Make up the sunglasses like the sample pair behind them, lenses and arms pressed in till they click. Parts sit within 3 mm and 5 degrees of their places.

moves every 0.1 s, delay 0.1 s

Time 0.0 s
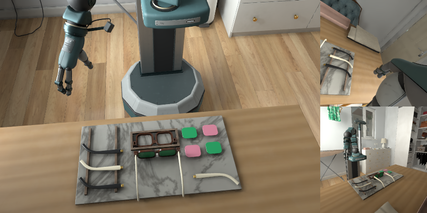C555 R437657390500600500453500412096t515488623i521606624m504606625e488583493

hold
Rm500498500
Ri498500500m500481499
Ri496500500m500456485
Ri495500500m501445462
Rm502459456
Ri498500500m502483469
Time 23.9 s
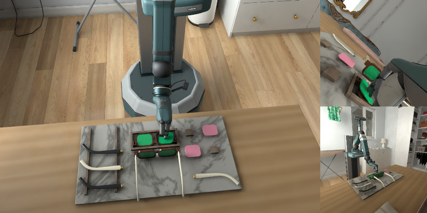C555 R504706366498590457496457410000t521544580i517547624m506543575e504594458

Ri500501500
R500502501i500499500
R500497501
R502492501
R508489502500499500500
R514490503500498500500i500501500
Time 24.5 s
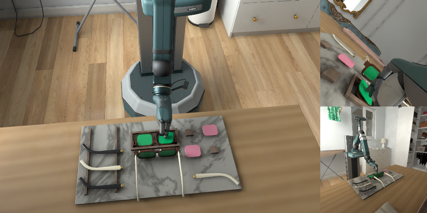C555 R504704366498591458496458410000t521544580i517547624m506543575e505592460

R519494504500497500500
R519498504500497500500
R514502503500497500500
R508506501
R503508500
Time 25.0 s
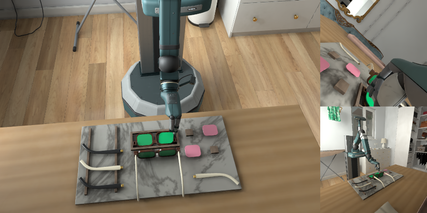C555 R512702368500590457500457410000t521544580i517548624m506543575e508591461

R500507500
R498504501
R496502501500501500500
R495501501
R496501502
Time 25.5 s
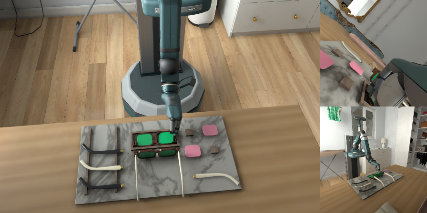C555 R512705368500591458500458409000t521544580i517548624m506543575e508592459

hold
hold
hold
R501501499
R501502499
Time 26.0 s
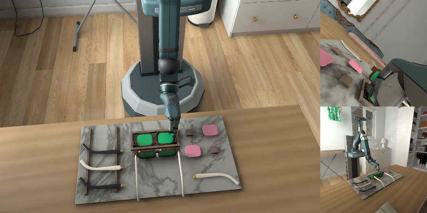C555 R511705369500591458500458409000t521544580i517548624m506543575e508593459

R500502499
R498501500
R496501501500501500500
R496501502
R496500502
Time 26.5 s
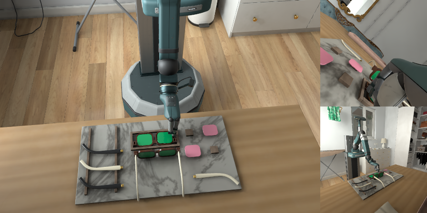C555 R510706368499591457499457409000t521544580i517548624m506543575e507593459

R496499501500501500500
R494497499
R492495496500502500500
R487495493500502500500
R484497492500503500500
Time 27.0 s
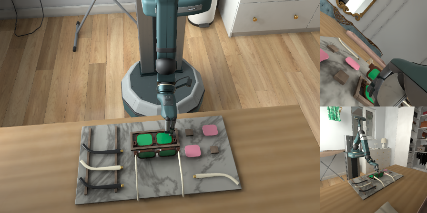C555 R507705368499591458497457410000t521544580i517548624m506543575e505592459

R488500495
R495500498
hold
hold
R498503500
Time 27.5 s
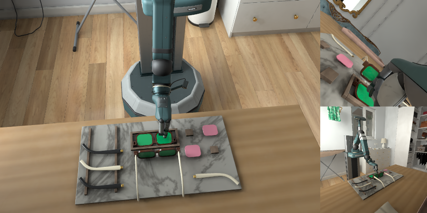C555 R503704366498591458495458410000t521544580i517548624m506543575e504593459

R497506500
R498509500
R499509500500500500500
R500508499i499503501
R500511499
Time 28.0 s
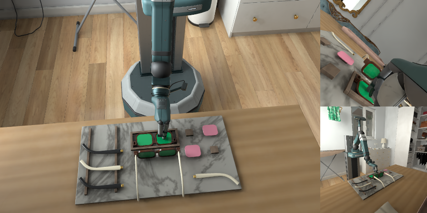C555 R502707366497590457495457410000t521544580i517548624m506543575e504595458

R500514500
R500516500
R500517499
hold
hold
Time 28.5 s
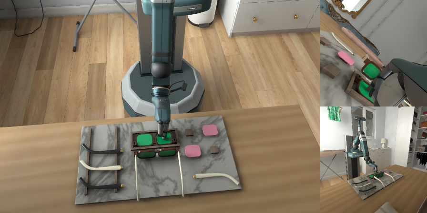C555 R502707366497590455495455411000t521544580i517548624m506543575e504596457

R499511499i500502501
R499506499
R499500499i500500499
R498494500i500498499
R492488499501501500500i500499499
R484486499500503500500
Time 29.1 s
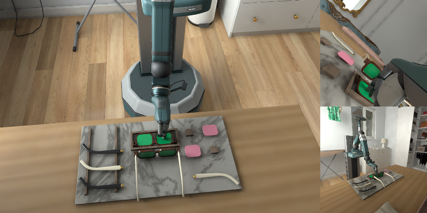C555 R502705366497590458495457410000t521544580i517547624m506543575e503593459

R474491498500505500500i500501501
R468497497500506500500
R469501497500505500500
R475504498500504500500
R484508499500503500500
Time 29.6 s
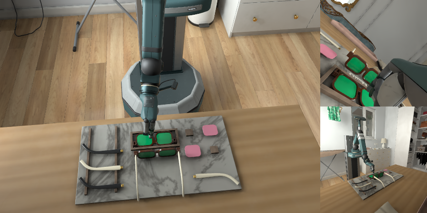C555 R488703365494591458487458410000t521544580i517548625m506543575e497593460

R493511500
R497511499
R499509499
R500508499
R500511500
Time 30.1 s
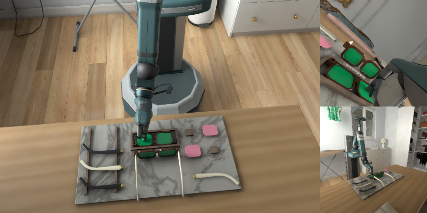C555 R485707365493590458485457411000t521544580i517548625m506543575e496596458

R500513500
R500515500
R500515500
hold
R499515499
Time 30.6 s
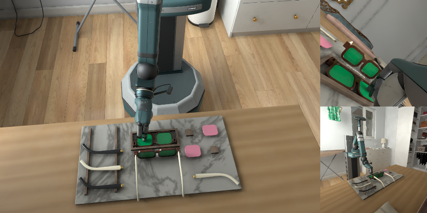C555 R485707365493590456485456412000t521544580i517548625m506543575e496597457

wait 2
R499510500
R499505500
R499499500i500499500
R500493501
R502481503
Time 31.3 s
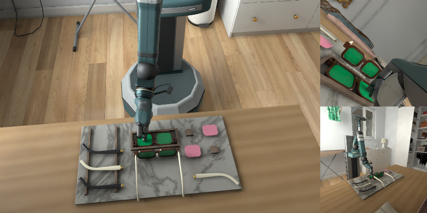C555 R485707365493590458485457411000t521544580i517548625m506543575e496596458

R505470506500499500500
R508467510
R510468511500498500500
R510474509
R508480507
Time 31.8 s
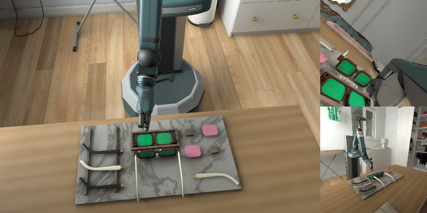C555 R489692369494590458487457411000t521544580i517547624m506543575e499583468

R504490504
hold
hold
R500500500
Ri500501500
R500500500t500500508i499509502
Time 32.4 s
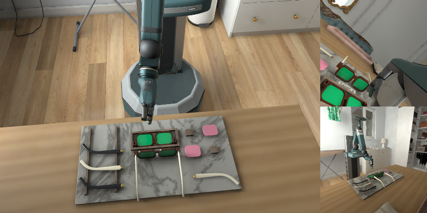C555 R490688370494590458488457410000t521544580i517547624m506543575e500581470

Rt498492529i497528504
Rt496467542i498545502
Rt495449533i499547497
Rt496454515
Rt498472500
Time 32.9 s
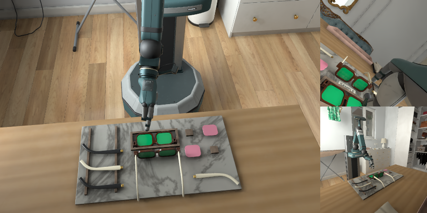C555 R490688370494590458488457410049t516506625i515597626m506543575e500581470

hold
Rt500496499
hold
hold
R520500502499496500500t500514501i500487501
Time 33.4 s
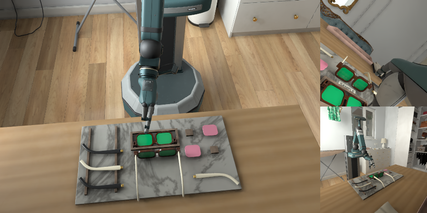C555 R490688370494590458488457410071t515488623i515605624m506543575e500581470

R541500503497493500500t500512502i500484500
R556499504495490500500t500512500i500486496
R563499505495489499500t500509495i500487484
R567500506495488499500t500511489i501488484
R568500507495488499500t500512483i501490488
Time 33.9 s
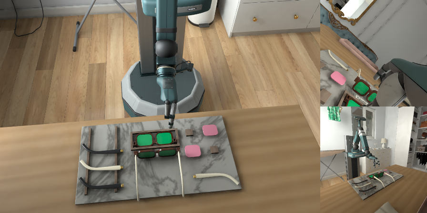C555 R511687371500588452499452412045t515504624i515584619m506543575e508581469

R567500511495488498500t501510486i502490496
R566500516496488498500t501512492i501493499
R564500522497488498500t501510497i501495500
R563500526498488498500t500504499i500496500
R562499527499488498500t500501500
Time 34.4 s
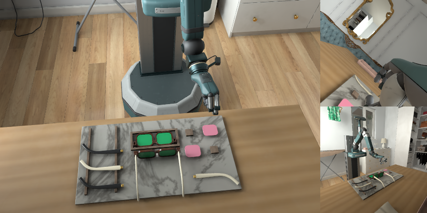C555 R549687379514583447518445418018t517523606i517569607m506543575e524581471

R562499528499488498500
R560500531499488498500t500503500i500499500
R558500535500488498500
R555499540501488499500t500502499i500497499m500500499
R552499544501488499500t501502500i500499500m500501500
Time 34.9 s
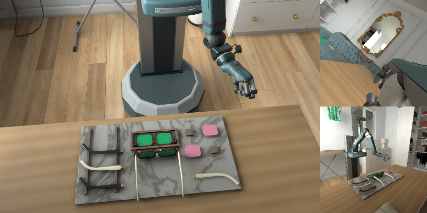C555 R577687393527582450532443424015t517525606i517567608m506543574e534581475

R551498545501488499500i500498500m500501499
R550499546501487499500t500500501i500501500m500500501
R548499548501487499500t500501500
R544499551502487500500i500501500
R540499555503487500500
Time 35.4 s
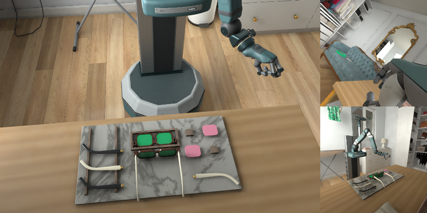C555 R604686416538582458548444433013t517527607i517566607m506543574e544579484

R536499557503487501500
R534499558503487501500
R533498559503487501500
R529499562504487502500
R524499563504487504500
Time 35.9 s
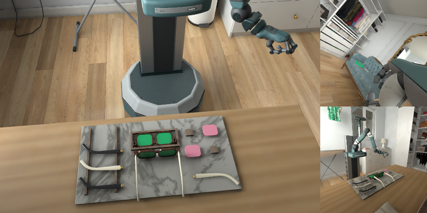C555 R624686449545585473565448444012t517528606i517567608m506543575e551575499

R518498565504487505500
R513498566505487505500
R511498563505488505500
R510498558504488505500
R508499549503490505500
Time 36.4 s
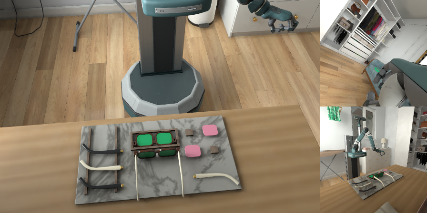C555 R632685482541590489580458457012t517528606i517567608m506543575e551570512

R506499538502492504500
R503500522
hold
R501500503501500500500
hold
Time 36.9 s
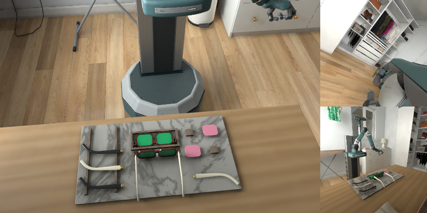C555 R634685495538592495586463464012t517528606i517567608m506543575e550569516

hold
B500500494
B501500484
B502500472
R499500498 B503500461
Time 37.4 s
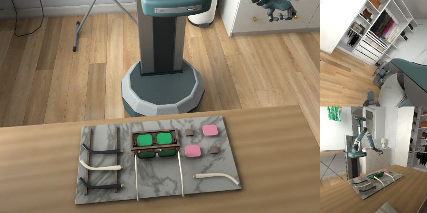C555 R634685493538592495585463462012t517528606i517567608m506543575e550569515

B504500451
B505500442
B506500434
B506500428
B506500423
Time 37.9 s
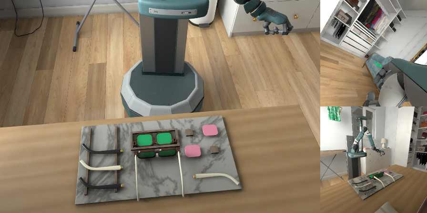C555 R620685464536592487575463445012t517528606i517567608m506543575e541569502

R499500499 B506500421
B506499419
B506499420
B506499422
B506500427
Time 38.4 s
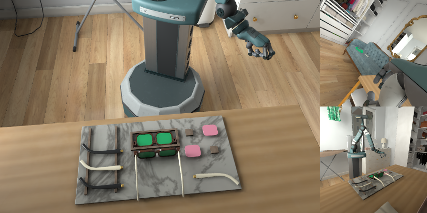C555 R594685434531592478558463427012t517528606i517567608m506543575e531569493

B506500432
R500499500 B505500439
B504500446
B503500456
R500500501 B503500467
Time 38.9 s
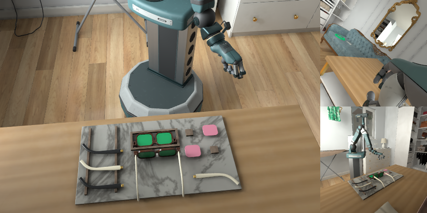C555 R565685413525592471538463415012t517528606i517567608m506543575e518569486

B502500479
B501500490
R501500500 B504500496
B512500495
B523500490
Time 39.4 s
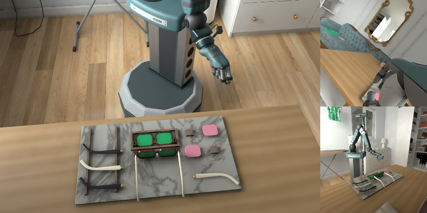C555 R556685409523592469532463413012t517528606i517567608m506543575e513569484

B534499485
B543499480
B551499478
B558499475
R499500500 B563498472
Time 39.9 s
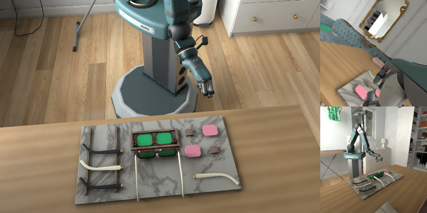C555 R533685389521592468527463411012t517528606i517567608m506543575e492569465

B567498469
B569498470
B569498470
B567498470
B565498471
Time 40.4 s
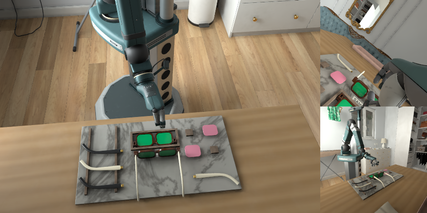C555 R496685363518592466517463409012t517528606i517567608m506543575e466569445

B561498474
B554499477
B546499481
R501499501 B538499483
B528499487
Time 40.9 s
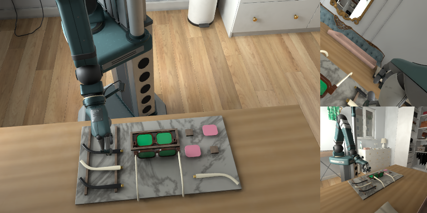C555 R456685341514592464508463407012t517528606i517567608m506543575e433569424

B518499493
hold
hold
hold
R500500500
